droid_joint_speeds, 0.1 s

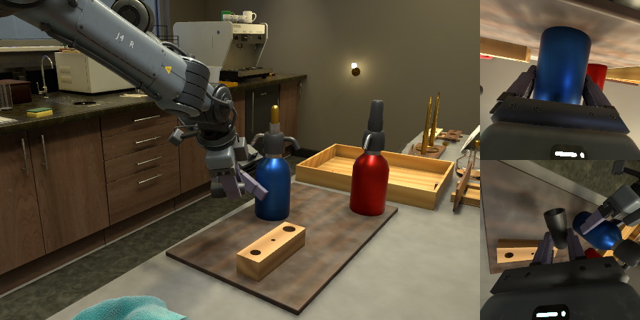R joints -19 25 -40 95 -13 -37 69, 230 -70 134, 24 38 -89, 14 90 42, 29. L joints -13 -2 -2 51 -32 14 -31, 329 57 82, 69 -55 -47, 63 78 0, 86. Torso joints 747. Base. Camera 181 -857 432, 7 95 -29, 100 -8 0

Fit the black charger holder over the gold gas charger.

[0.01, 0.43, -0.14, 0.46, 0.02, 1.06, -0.77, 0.99, 0.00, 0.00, 0.00, 0.00, 0.00, 0.00, 0.00, 0.17, 0.000, 0.000, 0.000, 0.00]
